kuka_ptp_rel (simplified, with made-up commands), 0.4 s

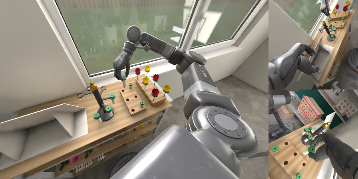R joints 84 55 -68 90 119 -90 -60, 435 -237 253, 0 0 -100, -15 99 0, 22, tips 15 28 125, 23 65 125, 6 65 126, -10 41 57, -22 41 52. L joints 108 80 -62 118 116 -90 2, 313 298 402, 0 0 -100, -71 71 0, 46, tips 15 -16 124, 24 -77 125, 6 -78 125, -10 -40 66, -21 -39 59. Torso joints 376. Base. Head -35 47. Camera 57 -46 589, 56 -40 -73, -58 -82 0

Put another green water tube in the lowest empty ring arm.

R: PTP_REL {A1 5.28, A2 -9.28, A3 -2.00, A4 -1.05, A5 -5.41, A6 7.57, A7 18.72}
R: GRIP(7.6)
R: SET_thumb({thumb_x -1.0, thumb_y 1.1, thumb_z -0.1})
R: SET_middle({middle_x 0.0, middle_y -1.1, middle_z -0.2})
R: SET_little({little_x -0.6, little_y 1.0, little_z -1.3})
L: PTP_REL {A1 -0.04, A2 0.04, A3 -0.01, A4 0.05, A5 -0.02, A6 0.05, A7 -0.01}
L: GRIP(46.6)
